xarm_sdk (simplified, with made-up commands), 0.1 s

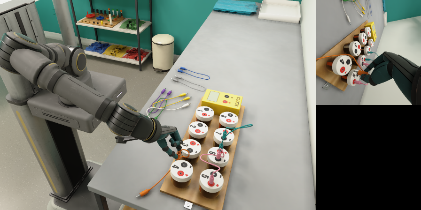R 522 -148 171, 54 -12 -83, 20 98 -1, 2, tips 14 29 104, 13 49 105, 6 38 53. Base. Camera 653 -598 730, -30 71 -63, 92 38 -1
arm.set_servo_cartesian([522.3, -148.1, 171.1, -179.6, 33.5, 168.6])
arm.set_gripper_position(16)
arm.move_thumb(13.8, 29.1, 103.9)
arm.move_index(13.3, 48.9, 104.8)
arm.move_middle(5.6, 37.7, 52.7)
base.move(0.0, 0.0, 0.0)

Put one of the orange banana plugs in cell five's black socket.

arm.set_servo_cartesian([540.7, -140.7, 171.7, -179.7, 38.8, 153.0])
arm.set_gripper_position(0)
arm.move_thumb(14.7, 41.5, 99.8)
arm.move_index(15.4, 36.6, 100.3)
arm.move_middle(5.5, 37.7, 52.7)
